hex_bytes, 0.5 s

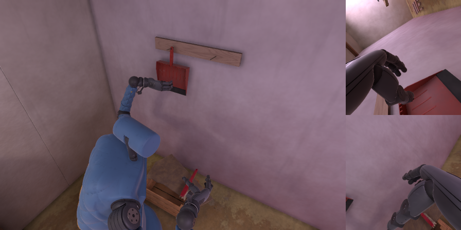R 101 847 564, -21 17 96, 95 27 17, 96, tips 17 -13 122, 29 106 123, 6 107 125, -18 107 121. L -46 714 1209, 72 17 67, -68 0 73, 50, tips 17 -14 123, 27 -80 125, 6 -80 124, -16 -80 120. Camera 1780, -1 63 78, 100 1 0

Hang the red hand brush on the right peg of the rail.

800800800800800800000800800800800800800800800800800800800D39638901A5FAC37767AF800800800800800800800800800800800800
